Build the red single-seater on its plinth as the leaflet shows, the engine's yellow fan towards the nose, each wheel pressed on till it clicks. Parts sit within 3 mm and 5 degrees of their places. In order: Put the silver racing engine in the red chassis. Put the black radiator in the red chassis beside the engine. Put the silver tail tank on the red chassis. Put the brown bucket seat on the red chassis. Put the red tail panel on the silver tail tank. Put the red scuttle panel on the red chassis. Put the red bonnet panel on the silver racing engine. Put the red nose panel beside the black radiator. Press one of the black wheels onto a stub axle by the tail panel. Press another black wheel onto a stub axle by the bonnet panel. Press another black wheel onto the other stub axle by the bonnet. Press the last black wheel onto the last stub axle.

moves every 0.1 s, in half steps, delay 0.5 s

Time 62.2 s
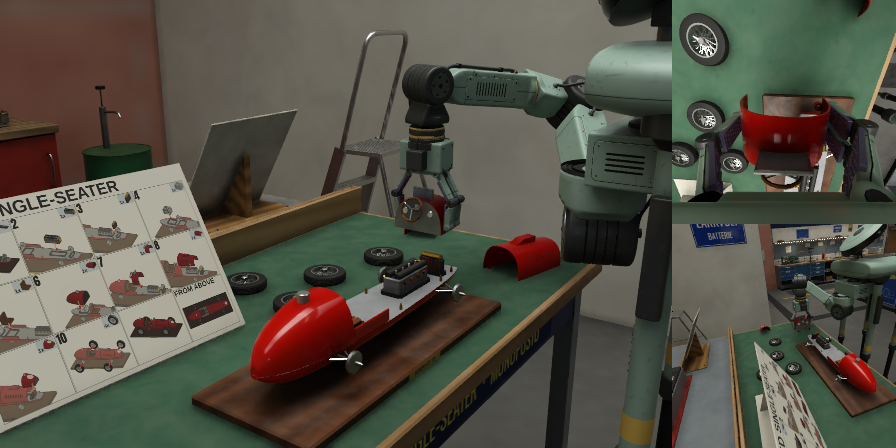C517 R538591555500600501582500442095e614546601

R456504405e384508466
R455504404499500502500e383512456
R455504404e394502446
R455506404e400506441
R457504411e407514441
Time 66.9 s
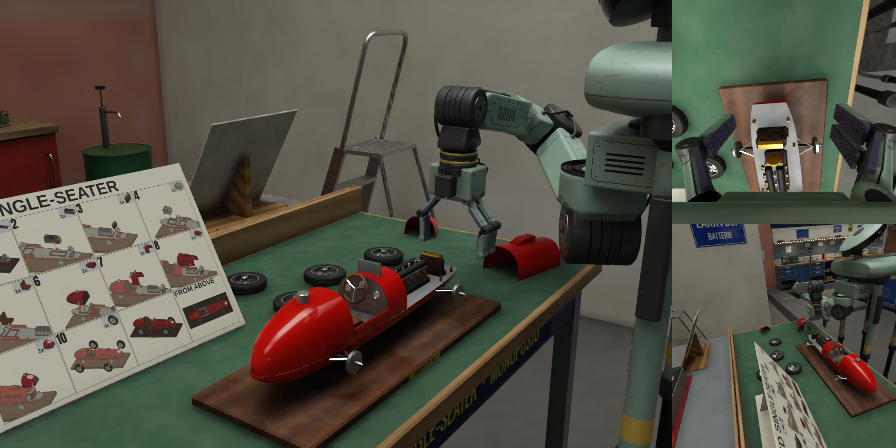C517 R553600545499600500574501433113e616561607

R575512579501508498500e603494402
R576510582503508499500e585488400
R574510581503508499500e567496415
R573512575501508498500e550502430
R545508548e526498460
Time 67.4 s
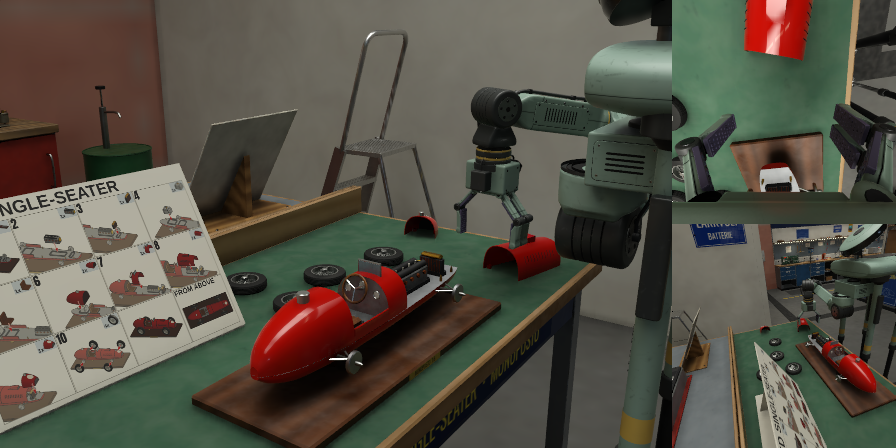C517 R574603566499600500569500428113e659563591

hold
R501500503
hold
hold
hold
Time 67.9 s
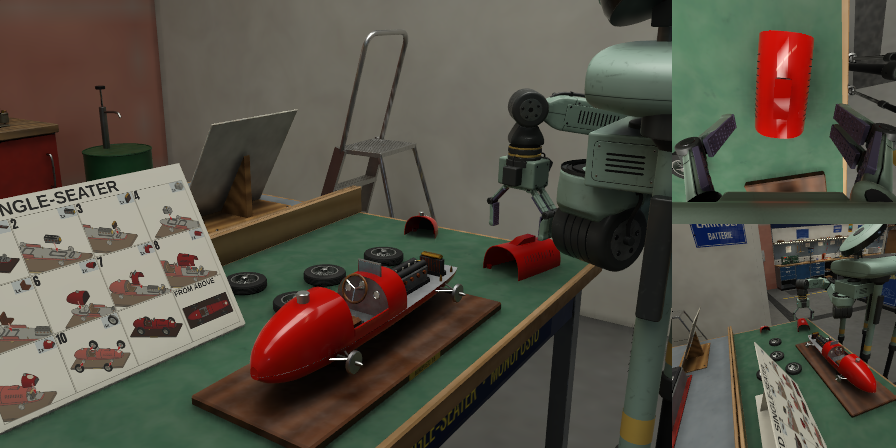C517 R595606588499600499564500423113e681563566

hold
R499498502
hold
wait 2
R498526496500502500500
R497550493500504500500
